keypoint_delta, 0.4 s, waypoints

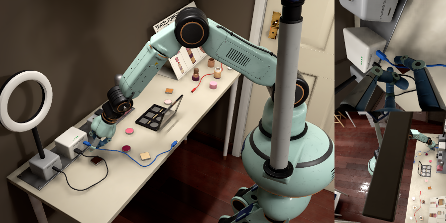R -285 903 990, -49 87 4, 70 42 -58, 28, tips 0 28 103, 17 9 147, -17 9 146. Base. Camera 1084, 0 60 80, 100 0 0

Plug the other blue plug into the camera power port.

R530469500496497487496498506t500500499i500500500m500500500 B500500500
